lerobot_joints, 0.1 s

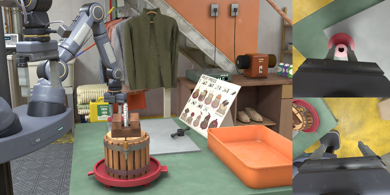R joints -40 3 -43 99 -18 78 1, 380 -299 1154, 0 0 -100, 0 -100 0, 110. L joints 55 26 -12 115 -9 21 35, 205 517 847, -1 0 -100, 100 4 -1, 36. Torso joints 569. Base. Camera 929 -1017 1314, -33 92 -22, 94 34 -2
{"right_j1.pos": -40.3, "right_j2.pos": 3.1, "right_j3.pos": -43.0, "right_j4.pos": 99.1, "right_j5.pos": -18.4, "right_j6.pos": 78.3, "right_j7.pos": 1.0, "right_grip.pos": 100, "left_j1.pos": 54.8, "left_j2.pos": 26.4, "left_j3.pos": -12.3, "left_j4.pos": 115.0, "left_j5.pos": -9.5, "left_j6.pos": 21.1, "left_j7.pos": 35.5, "left_grip.pos": 33, "t1.pos": 568.7, "forward.pos": 0.0, "left.pos": 0.0, "turn_left.pos": 0.0}

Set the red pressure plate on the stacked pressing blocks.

{"right_j1.pos": -40.3, "right_j2.pos": 3.1, "right_j3.pos": -43.0, "right_j4.pos": 99.1, "right_j5.pos": -18.3, "right_j6.pos": 78.3, "right_j7.pos": 1.0, "right_grip.pos": 100, "left_j1.pos": 43.8, "left_j2.pos": 21.2, "left_j3.pos": -16.9, "left_j4.pos": 120.3, "left_j5.pos": -12.3, "left_j6.pos": 22.5, "left_j7.pos": 44.2, "left_grip.pos": 24, "t1.pos": 568.9, "forward.pos": -0.1, "left.pos": -0.2, "turn_left.pos": 0.0}
